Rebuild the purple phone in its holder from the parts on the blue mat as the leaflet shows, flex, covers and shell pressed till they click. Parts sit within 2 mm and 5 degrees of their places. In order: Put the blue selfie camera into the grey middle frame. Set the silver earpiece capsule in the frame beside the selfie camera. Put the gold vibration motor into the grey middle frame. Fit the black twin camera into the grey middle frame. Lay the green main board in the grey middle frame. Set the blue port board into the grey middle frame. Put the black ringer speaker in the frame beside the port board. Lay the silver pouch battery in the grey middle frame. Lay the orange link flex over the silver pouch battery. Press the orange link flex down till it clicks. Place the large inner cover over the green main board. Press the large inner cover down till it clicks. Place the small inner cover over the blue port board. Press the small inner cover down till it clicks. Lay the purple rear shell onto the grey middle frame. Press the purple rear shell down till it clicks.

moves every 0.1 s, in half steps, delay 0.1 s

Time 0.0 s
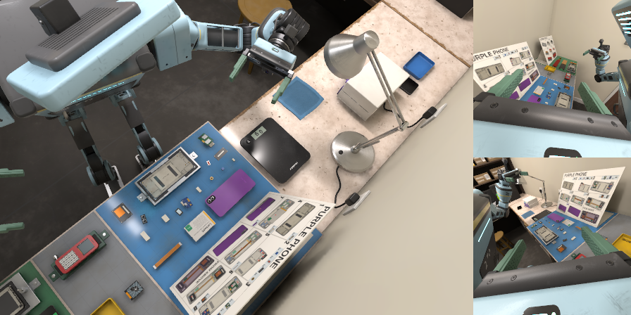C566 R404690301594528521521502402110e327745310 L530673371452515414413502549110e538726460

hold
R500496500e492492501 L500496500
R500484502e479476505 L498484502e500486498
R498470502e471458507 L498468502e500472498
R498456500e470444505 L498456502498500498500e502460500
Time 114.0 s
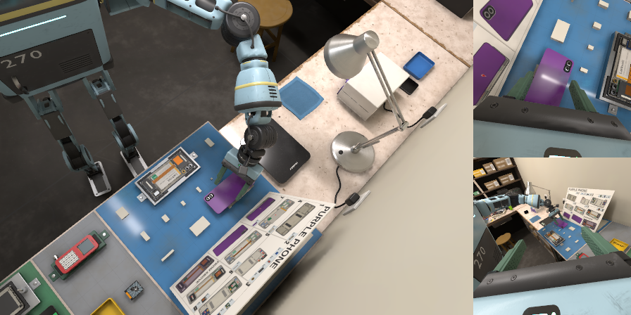C566 R382658307594528521521501402110e289702324 L519748329469581450415500552072e523669425

L485494505498472502500
hold
hold
L500500500500500500500
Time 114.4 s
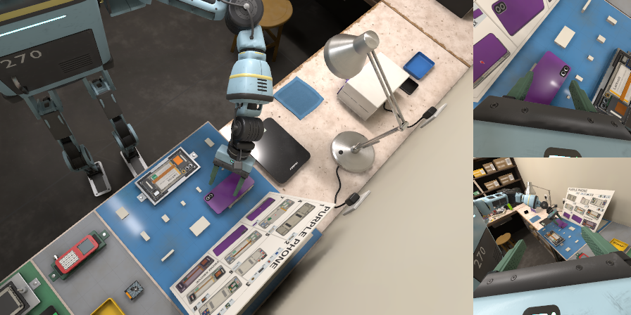C566 R382658307594528521521502402110e289702324 L517747329475581446409499541072e524666428

hold
hold
hold
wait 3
L502500500500508498511
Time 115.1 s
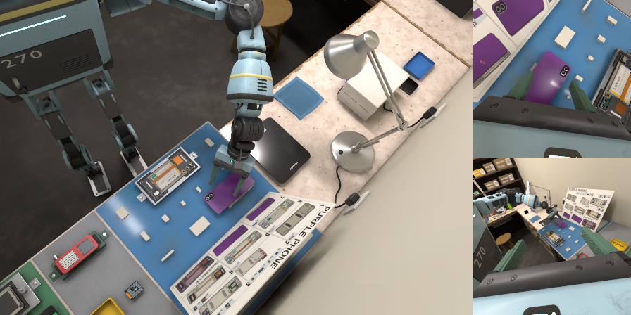C566 R382658307594528521521501402110e289702324 L517747329475580446409500541072e524666428

L506502501499516496500
L508504501499522494500
L510504500497528492500
L510506500497528492500
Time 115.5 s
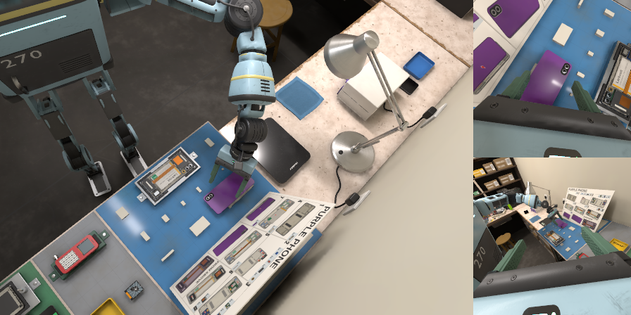C566 R382658307594528521521501402110e289702324 L518747329471581449415503553083e523669427

L510508500497528492500
L508508501497526494500
L508510501497520496500
L506512501497514496500
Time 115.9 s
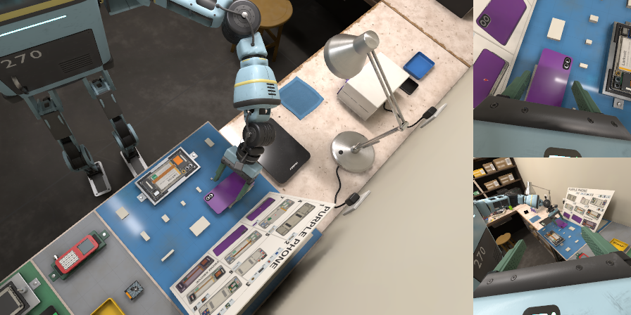C566 R382658307594528521521501402110e289702324 L520749330465581453427508568083e523672425

L504512501499510496500
L502512502
L500512500
L500510498
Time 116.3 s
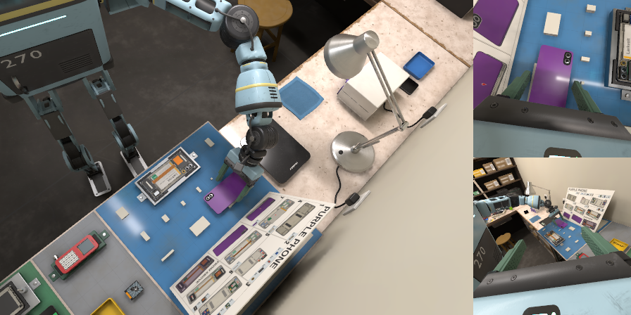C566 R382658307594528521521501402110e289702324 L521751330463581455433510573083e522674423

L500508498
L500506500
hold
L500502500
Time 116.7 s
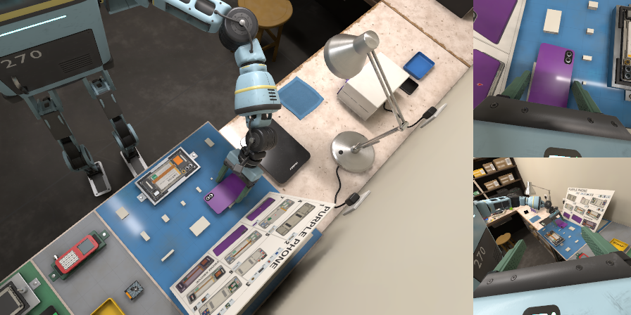C566 R382658307594528521521501402110e289702324 L521753330463581455433510573083e521676422

hold
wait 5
L502500500500500500489
hold
hold
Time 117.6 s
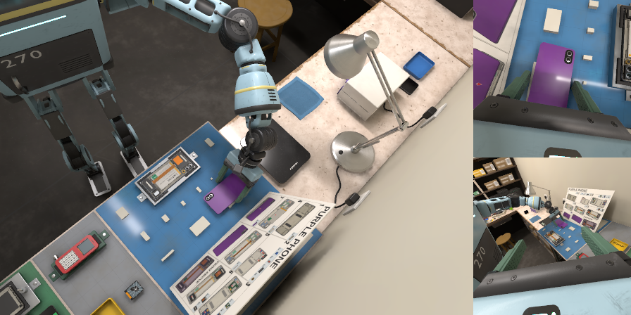C566 R382658307594528521521501402110e289702324 L521753330463581455433510573082e521676422

hold
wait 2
L498488500
L498474500500498500500
L492466501500484500500
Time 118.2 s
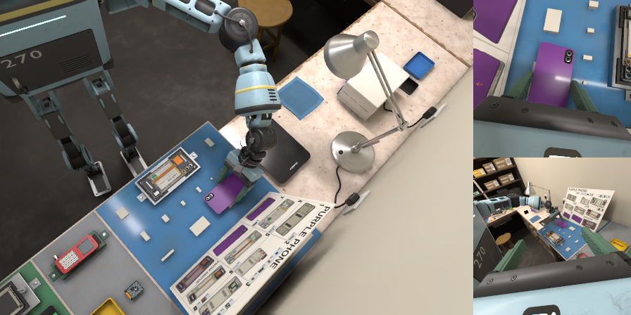C566 R382658307594528521521502402110e289702324 L521752330463581455433510573075e521675422

L482468503500468502500
L479478505500458502500e513456530
L478486504498454502500e509450517
L478492504499458504500e505450503
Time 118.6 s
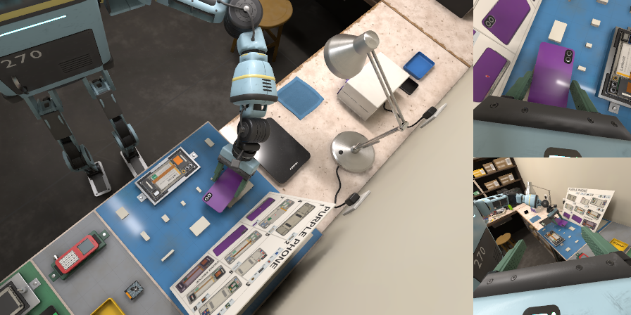C566 R382658307594528521521501402110e289702324 L518746330473582449419510557075e524668428

L480496503501464504500
L482498503501470504500e500466490
L484496503501472504500e500484498
L483500505503470504500e501508508
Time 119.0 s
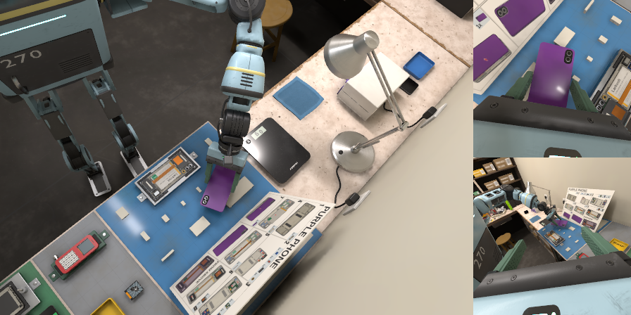C566 R382658306594528521521502402110e289702324 L513745331489581443405508530075e525658428

L483500505500466502500e503526516
L483506507500464502500
L482498503500458502500
L478498504500450502500
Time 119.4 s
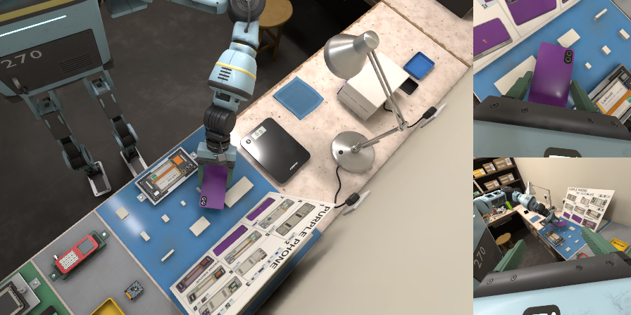C566 R382658307594528521521502402110e289702324 L510745332504581442400507504075e525664430

L475500506500444502500
L475502506500442500500e491526467
L475502506500442500500e487522456
L473500508498442502500e484524452
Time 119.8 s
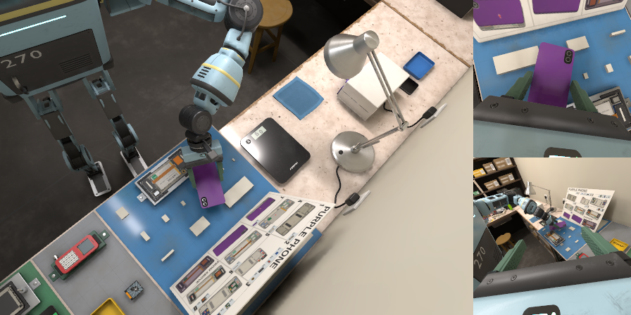C566 R382658307594528521521501402110e289702324 L505745333524581447406507468075e523669427

L473502508498442502500e482524448
L473502510500442502500e477526443
L473500508500442500500e472524442
L473502510500444500500e468524442
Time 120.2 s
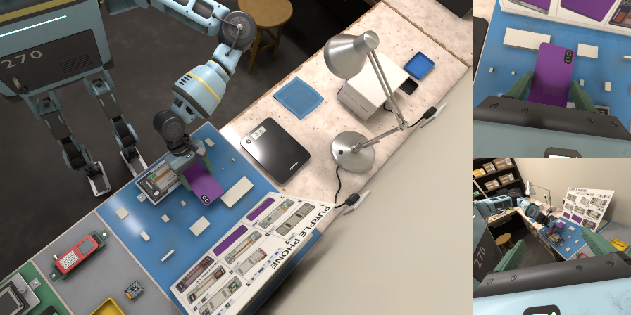C566 R382658307594528521521501402110e289702324 L498745335546581464433505426075e518676412

L473500508498444500500
L471502511498442500500
L473500510500442500500e463522449
L471500511500442500500e465500445
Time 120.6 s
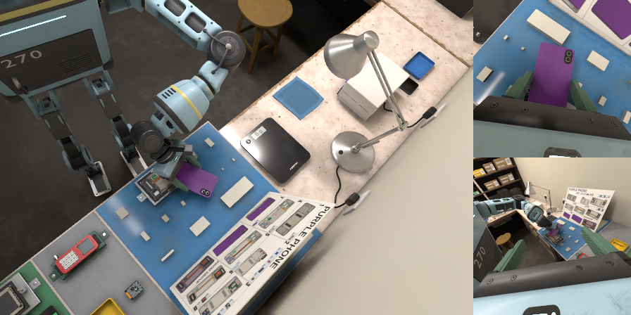C566 R382658307594528521521502402110e289702324 L493745337556581483466503406075e512680403

L471500511498444500500e465488447
L471500509498444500500e466486451
L469502511498442500500e465496457
L469502511498442500500e467494461
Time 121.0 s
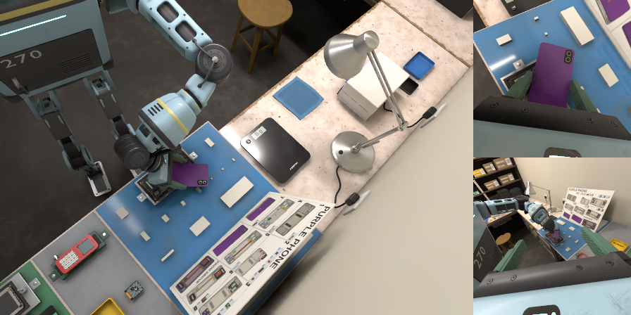C566 R382658307594528521521501402110e289701324 L486745340558581507509502400075e504679392

L469500511498444500500e470482462
L471502509500446498500e472482466
L473504508500450498500e475484472
L475508506498458500500e482520491
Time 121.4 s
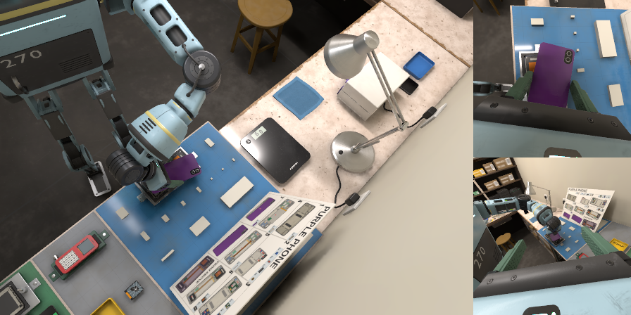C566 R382658307594528521521501402110e289702324 L479745342550581531550501414075e498676383

L484510503498470500500e487550508
L495518505500486500500e491546509
L498514502500496500500
hold
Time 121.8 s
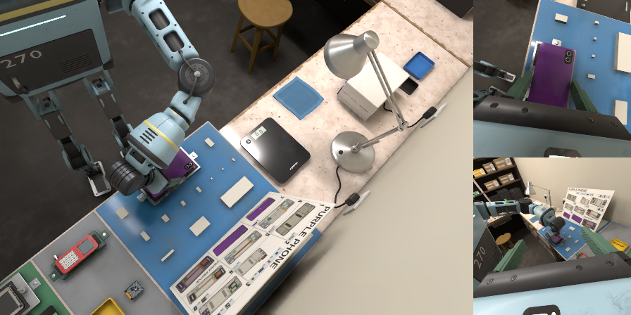C566 R382658307594528521521502402110e289702324 L476748343542581541569501428075e494684383

hold
hold
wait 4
L500502500
L500504500498498500500
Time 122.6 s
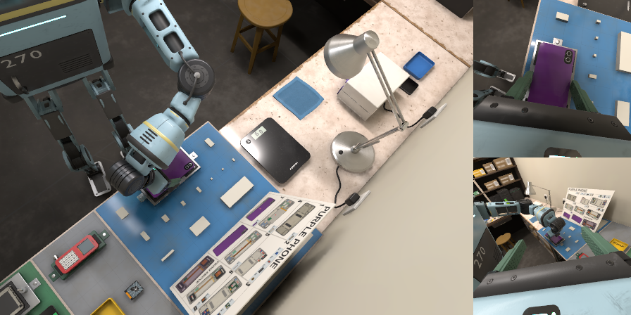C566 R382658307594528521521501402110e289702324 L475748343542581541569501428075e494684383

L500504500
L500504500
hold
L500502500
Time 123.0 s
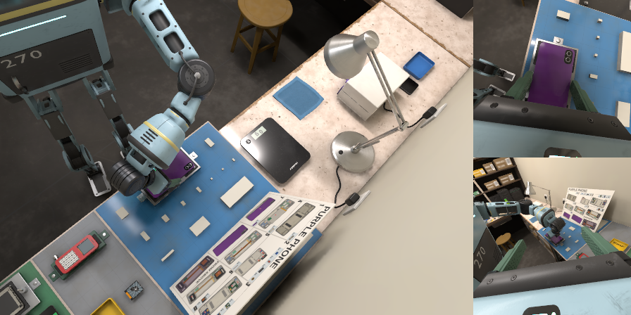C566 R382658307594528521521502402110e289702324 L475749343542581541570500428075e494684384

hold
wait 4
L500500500500500500504
hold
hold
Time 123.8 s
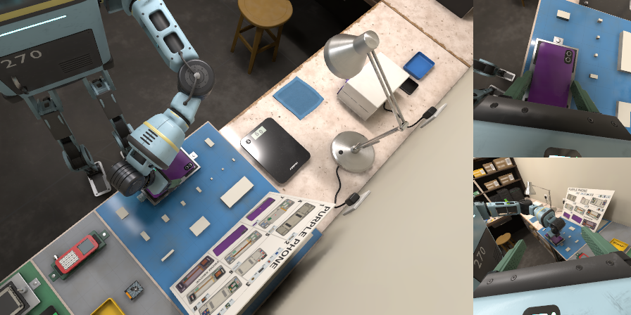C566 R382658307594528521521502402110e289702324 L475749343542581541570500428079e494684383

hold
L500498500e501506504
L500490500e503506504
L500490500e503502504
L500494500
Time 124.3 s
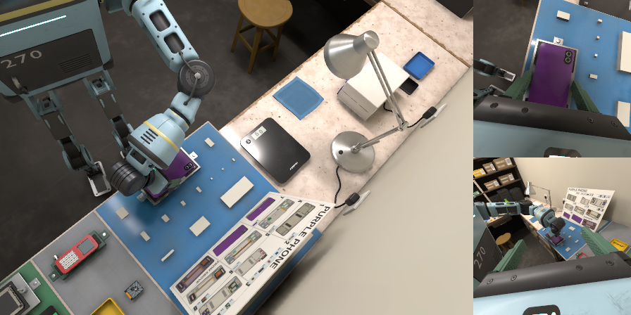C566 R382658307594528521521502402110e289702324 L475749343542581541570500428079e494685384

hold
hold
L500500500500500500471
hold
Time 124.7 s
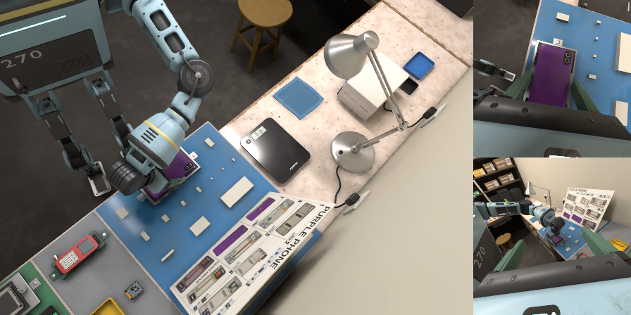C566 R382658307594528521521502402110e289702324 L475748343542581541570500428079e494685384

hold
hold
hold
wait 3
L500504500
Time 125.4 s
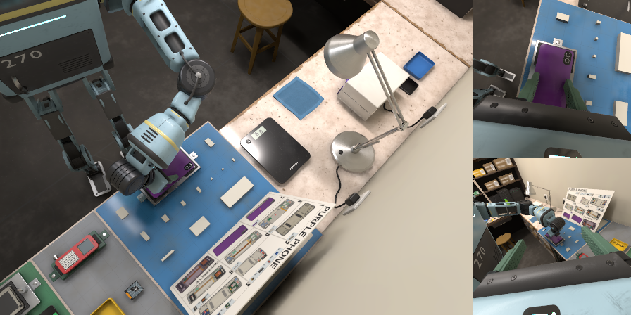C566 R382658307594528521521501402110e289702324 L475748343542581541570500428050e494685384

L500506500
L500510500
L500514500
L500518500
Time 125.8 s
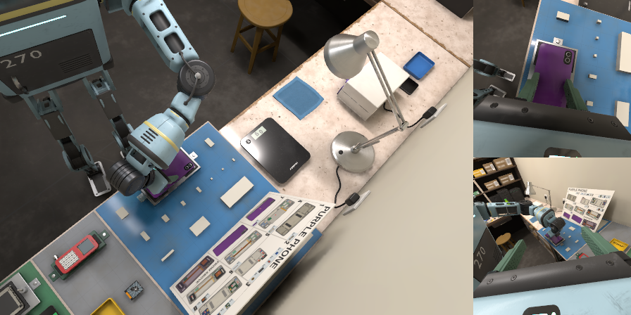C566 R382658307594528521521501402110e289702324 L475749343542581541570500428050e494685384

L500524500e497500496
L500528500e497500496
L500528500e498506500
L500530500e500510502
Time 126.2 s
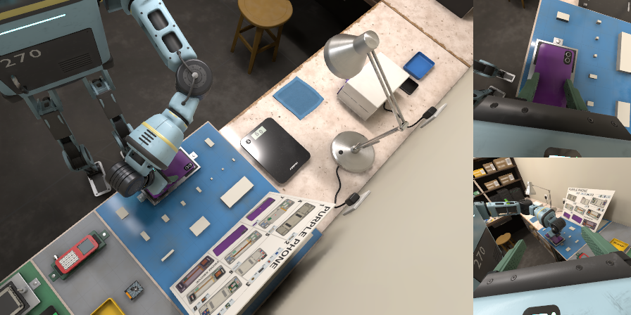C566 R382658307594528521521501402110e289702324 L475749343542580542570500428050e493684383

hold
hold
hold
hold
L500512500e506510511
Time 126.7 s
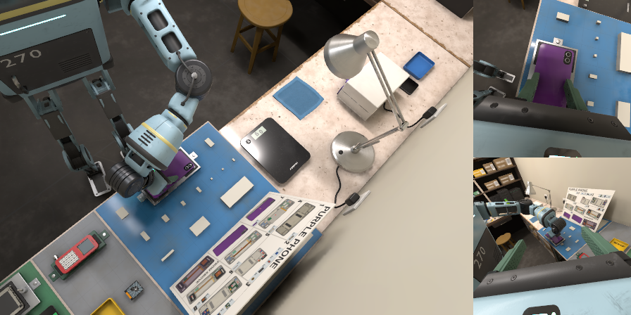C566 R382658307594528521521501402110e289702324 L475749343543580542570500428050e493684382

L500494500e510506513
L503478504496508503500e518484509
L507464505498516500540e523460504
L511460508498524500540e525448504
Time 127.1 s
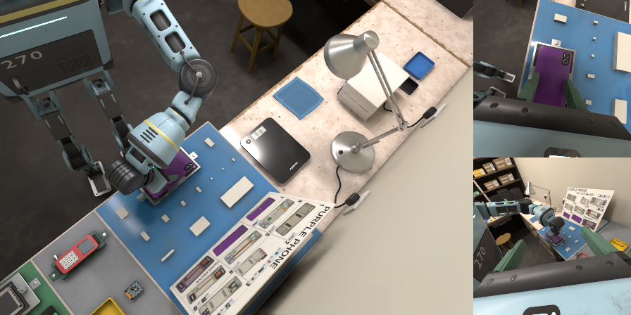C566 R382658306594528521521501402110e289702324 L476744344545581538565500424050e496681384

L514460510500528502540e528442508
L518456511500532502540e528430510
L518456513502536500531e524422510
L518454513502538500500e523426515
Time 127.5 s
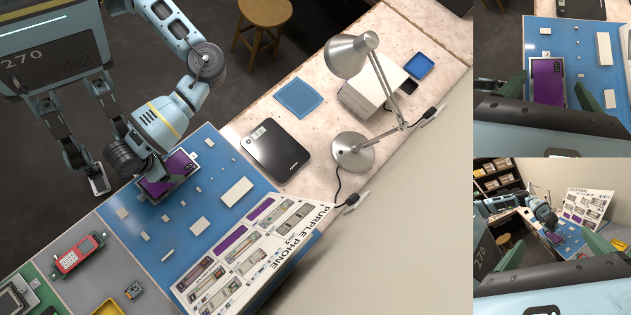C566 R382658307594528521521501402110e289702324 L479736346551581528548500412101e501670385

L516456514500538500500e526444522
L516460514500534500500e526460526
L518462511502532500500
L515466508502530500500
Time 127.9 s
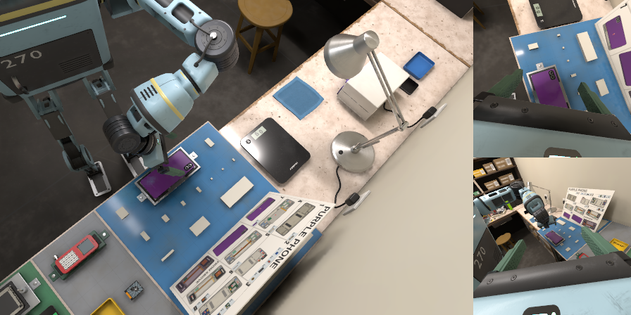C566 R382658307594528521521501402110e289702324 L484725349558581511518500402110e508655391

L511472508500526500500
L509480507500520500500
L507488505500514500500
L504494501500508500500
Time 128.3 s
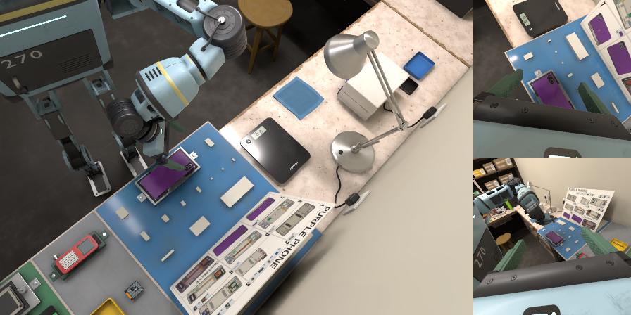C566 R382658307594528521521501402110e289702324 L486721350559581502503500400110e511652396

hold
hold
hold
hold
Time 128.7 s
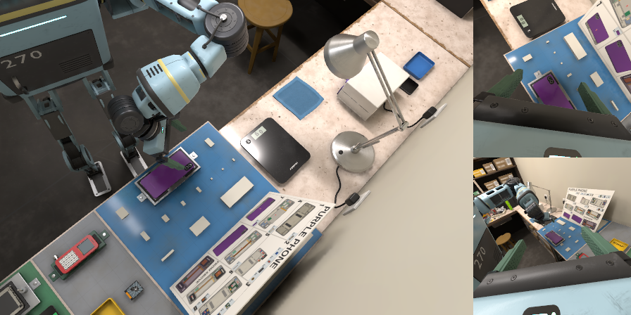C566 R382658307594528521521501402110e289702324 L486720350559581500501500400110e512651397

hold
hold
hold
hold
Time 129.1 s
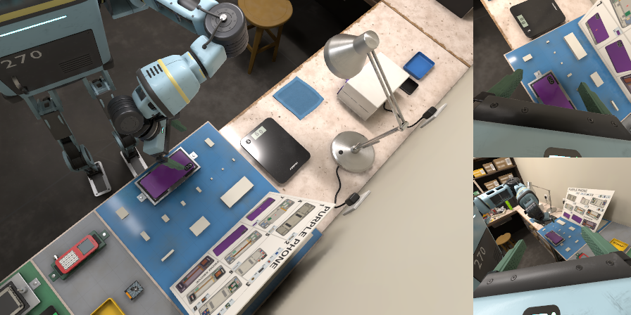C566 R382658307594528521521501402110e289702324 L486720350559581500501500400110e512651397

done
